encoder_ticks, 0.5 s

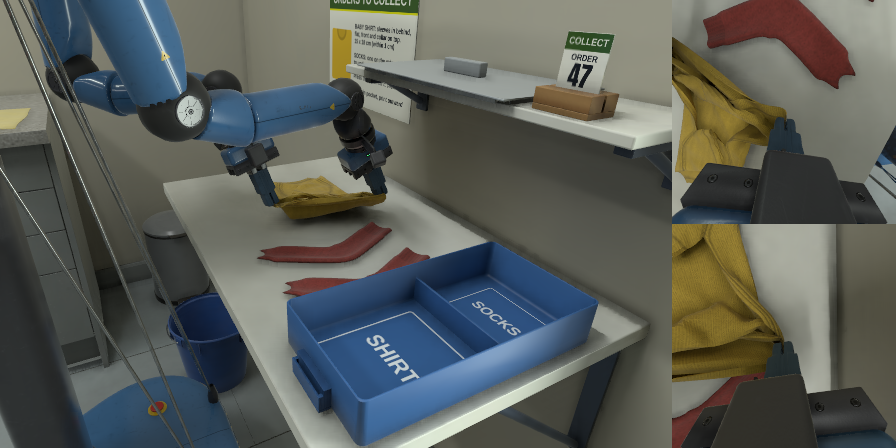R joints -15 11 80 -2 -64 -77, 588 -92 891, 45 8 -89, 89 1 45, 2. L joints -43 -9 104 -1 -74 -42, 364 -38 891, 29 -23 -93, -96 -13 -26, 2. Torso joints 806. Base. Camera 73 -860 1257, 43 79 -44, 88 -47 1
1882,2170,2963,2020,1317,1175,2,1564,1944,3235,2032,1211,1574,2,806,0,0,2048

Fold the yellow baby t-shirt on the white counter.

1883,2170,2962,2020,1319,1174,0,1575,1974,3160,2039,1216,1562,0,806,0,0,2048
